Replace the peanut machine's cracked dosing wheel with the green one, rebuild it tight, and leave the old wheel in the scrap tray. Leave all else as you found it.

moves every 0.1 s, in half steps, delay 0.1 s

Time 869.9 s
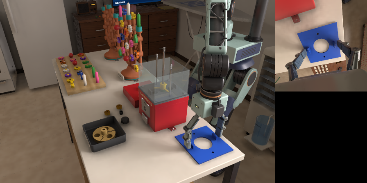C531 R556640402500600500591500542121e571520474

R500500500
hold
hold
hold
hold
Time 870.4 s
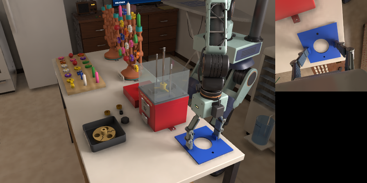C531 R556639402500600500591500542105e571520474

hold
hold
R500492500
R500482500
R500462500
R500444500
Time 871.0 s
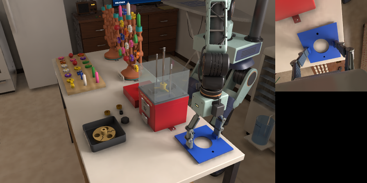C531 R556637402500600500591500542105e572517475

R500428502
R500416500
R500410500
R500404502
R497398506
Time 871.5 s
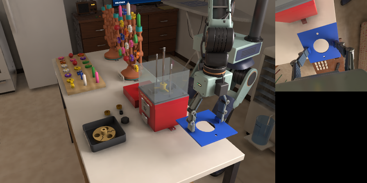C531 R555615402500600500591500542105e574506481

R493392511
R486392518
R479394525
R471396532
R468398538
